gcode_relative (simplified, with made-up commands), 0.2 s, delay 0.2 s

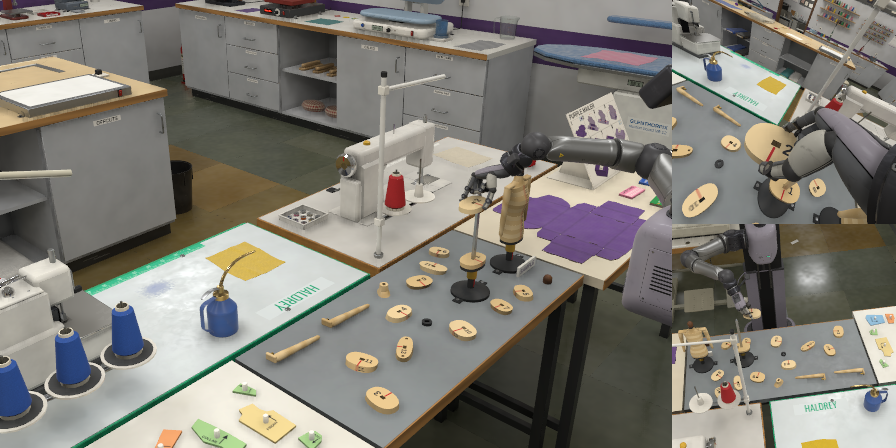R 564 -105 1070, 2 47 -88, 100 -3 0, 35, tips 13 10 105, 13 77 107, 5 38 52, -8 36 47. Base. Camera -262 1360 1795, 60 -68 -43, -75 -66 0

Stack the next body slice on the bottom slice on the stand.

G91 G1 X7.5 Y-18.9 Z-2.3 A1.2 B-0.1 C0.3 S20.4
